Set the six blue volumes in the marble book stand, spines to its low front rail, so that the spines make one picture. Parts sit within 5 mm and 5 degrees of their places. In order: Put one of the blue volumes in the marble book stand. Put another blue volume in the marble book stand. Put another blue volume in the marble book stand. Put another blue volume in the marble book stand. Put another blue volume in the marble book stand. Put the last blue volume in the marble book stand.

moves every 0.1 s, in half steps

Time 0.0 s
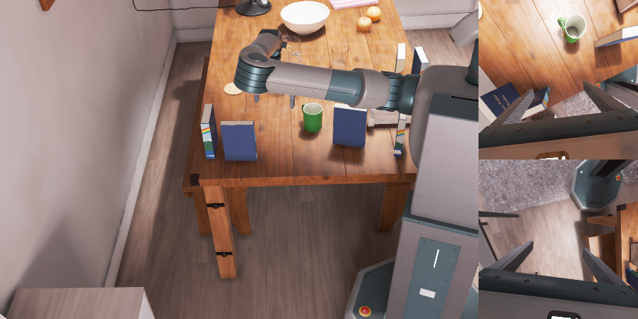C542 R768772611502600500409502541128e801717527 L508798646502600501592498461128e487712555

R501504496 L503504495
R497496497 B500502501
B498507505
B497515509
B495522514
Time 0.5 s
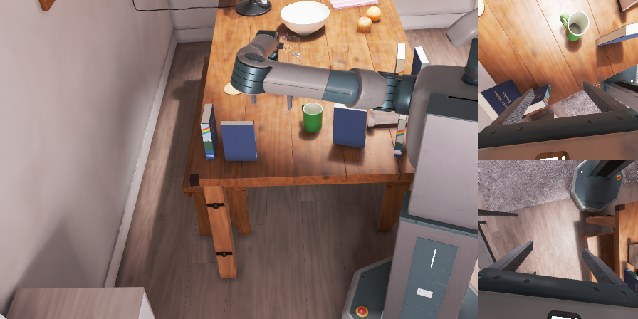C542 R763772614502600500408502539128e798717530 L503798645501600501593499463128e484712553

B493529518
B492536523
B491543526
B489548530
B487553533
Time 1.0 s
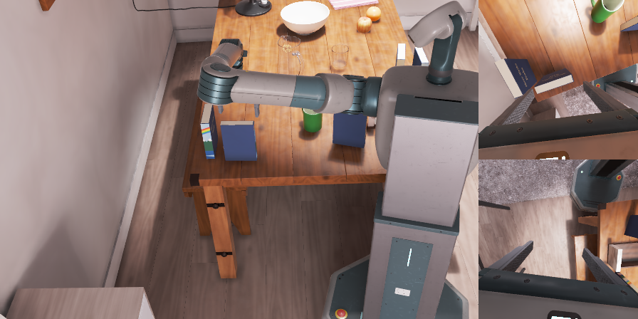C542 R732772630502600500405502530128e777717548 L470798635502600501596499472128e462712543

B486558537
B485562539
B484565541
B483568543
B483569544
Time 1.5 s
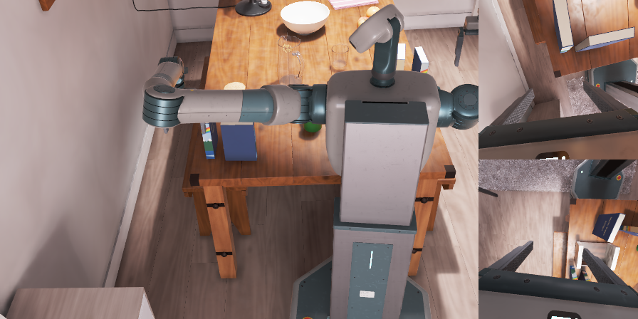C542 R680772648502600500401502515128e739717573 L420798614502600501599499487128e428712522

B482570544
B482570545
B483570545
B483568543
B484566542
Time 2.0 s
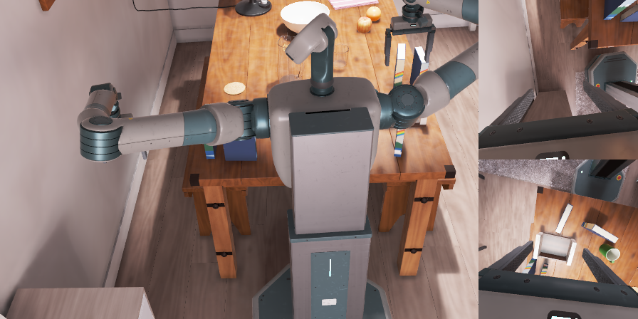C542 R622772659502600500400502499128e692717595 L371799582502600501600498503128e394712493

B484563540
B485560538
B487556535
B489550532
B490544528
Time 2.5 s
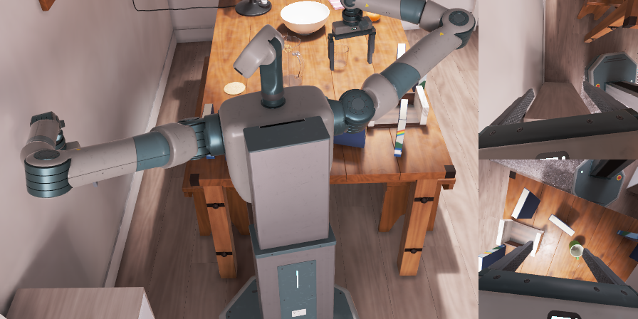C542 R574772660502600501401502485128e651717606 L336799551502600502599498516128e369712465

B491539524
B492533520
B491526518
L490506501 B491519516
B492511512
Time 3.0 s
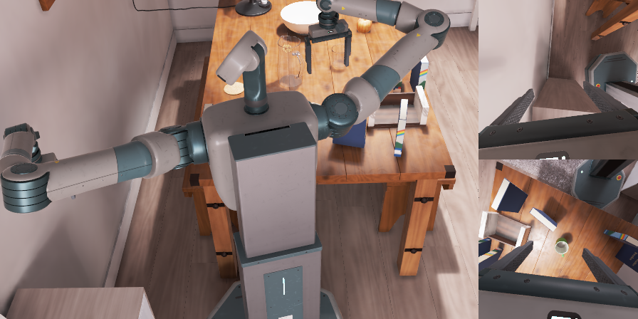C542 R556772659501600501402501481128e628716612 L323796538500600502598499521128e355712454

hold
hold
R501502498
hold
hold
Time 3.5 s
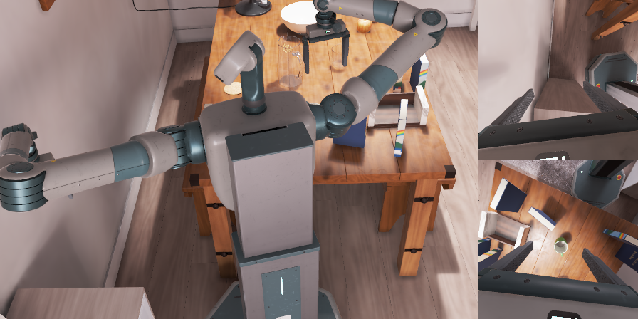C542 R556772659502600501402502482128e627716612 L321798541501600501598499520128e353713456

hold
hold
hold
hold
hold
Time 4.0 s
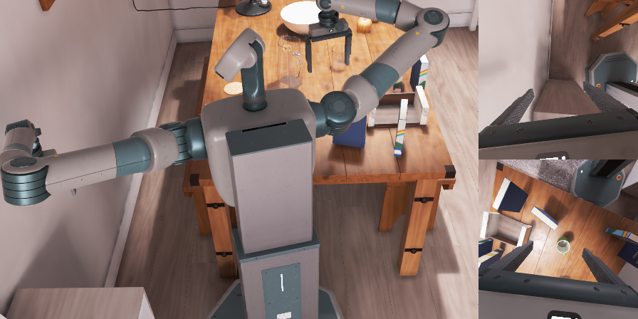C542 R558772661502600500402502483128e630716611 L322798545501600501598499519128e355712458

hold
hold
hold
R479510491500502500500 L499506498500500500500 B500500500
R453514486
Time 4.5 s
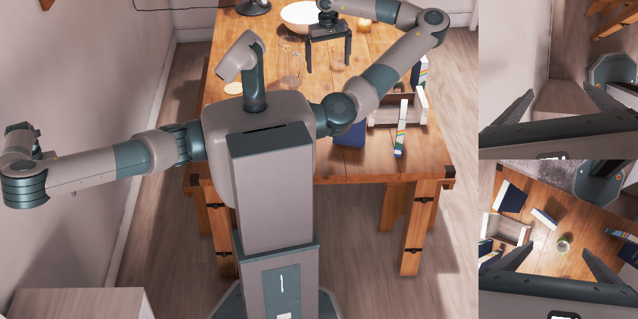C542 R557772660502600501401502483128e630716612 L323799545501600502598498519128e355712458

R424526480499504498500
R397526460501508498500e409478588
R367528448501510498500e382474604
R346536456501512498500e363472610
R337542461499514498500e351480611
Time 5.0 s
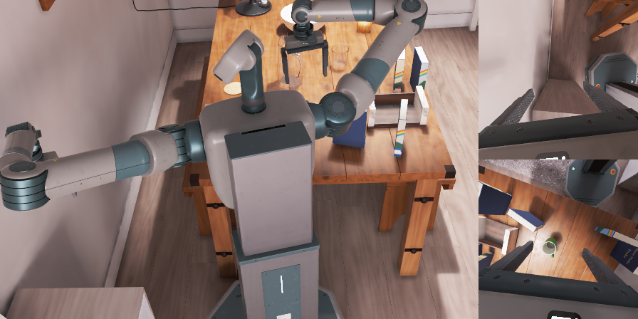C542 R534779654505600501401505489128e616710623 L323798543501600502598499520128e356712456

R337542459499516498500e341486605
R339540454499516498500e334494597
R338538450499516498500e328502588
R336540449499516498500e325510579
R336540451499516498500e322518569
